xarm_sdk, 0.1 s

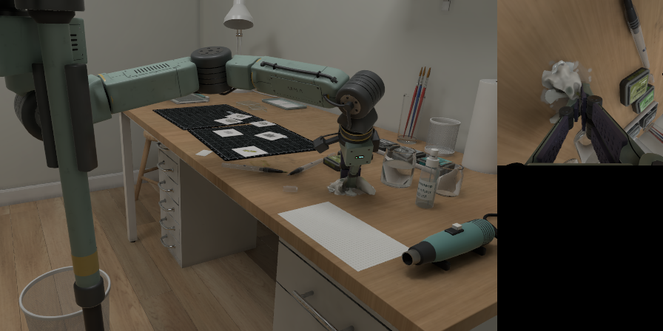R 457 -594 760, 49 -2 -87, 84 29 46, 2. Camera -454 -579 1101, 91 23 -34, 25 -97 4
arm.set_servo_cartesian([456.9, -594.3, 760.3, 152.0, 9.0, 104.3])
arm.set_gripper_position(14)

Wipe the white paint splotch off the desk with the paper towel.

arm.set_servo_cartesian([464.8, -592.9, 760.3, 151.1, 8.6, 104.6])
arm.set_gripper_position(34)
